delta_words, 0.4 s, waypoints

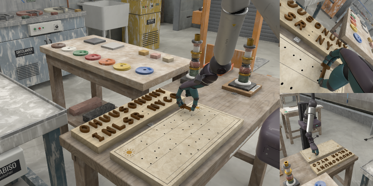R 202 531 1010, 0 100 0, -74 0 67, 41, tips 15 18 124, 24 73 125, 6 73 125, -10 43 56, -22 41 51. Base. Camera 601, 0 43 90, 100 -1 0

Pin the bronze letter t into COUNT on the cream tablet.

R right 7 down 5 tipaway 0 close 14t501512498i499494499m500495499r500500500l501500500 B500500500
